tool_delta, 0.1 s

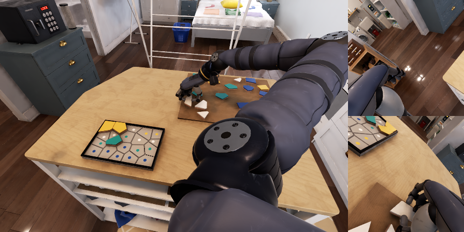R 64 465 571, 0 100 0, -99 0 17, 13, tips 18 27 107, 18 66 108, 6 43 68, -10 41 61, -21 40 55. L -486 264 196, -1 100 0, 88 1 -48, 96, tips 15 12 123, 21 -106 124, 4 -106 125, -13 -107 122, -28 -104 102. Base. Head -61 44. Camera 496, 0 70 72, 100 0 0

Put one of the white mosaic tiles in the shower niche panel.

R520521489500500481487t500505498i501494498m500500499r500501498l500500499 L500500500500500500500 B500500500 E500500
